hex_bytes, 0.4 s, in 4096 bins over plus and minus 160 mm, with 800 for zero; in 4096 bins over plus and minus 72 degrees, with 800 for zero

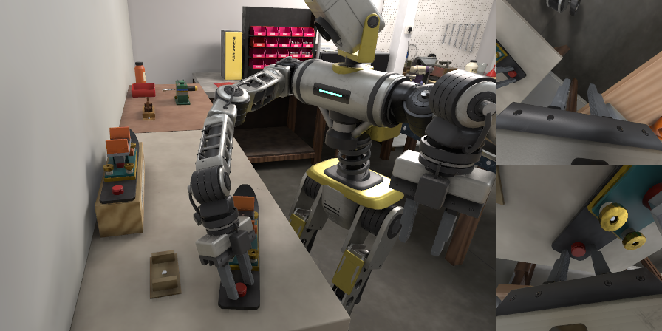R 1 488 493, 29 93 -23, 61 1 79, 38. L 265 298 402, 0 100 1, 75 0 -66, 34. Base. Camera 514, 1 42 91, 100 -3 0

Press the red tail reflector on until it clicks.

7BA7F8762800800800A6B800800800800800800B07800800800
